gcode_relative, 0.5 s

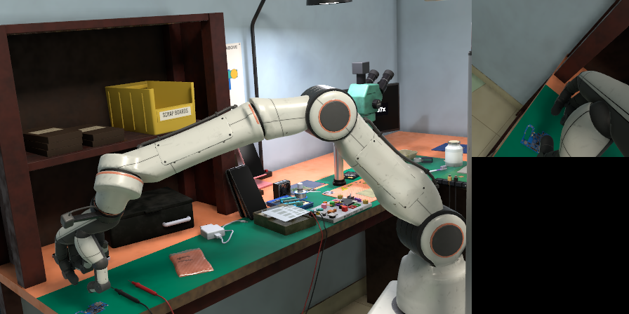R 673 418 49, 3 0 -100, 98 -18 3, 25, tips 23 34 154, 24 99 156, 9 62 105, -14 57 94, -31 55 85. Camera -201 1183 560, 52 -83 -22, -86 -51 -8

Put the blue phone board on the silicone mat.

G91 G1 X-9.0 Y-3.1 Z-43.6 A0.0 B0.0 C-0.7 S25.4
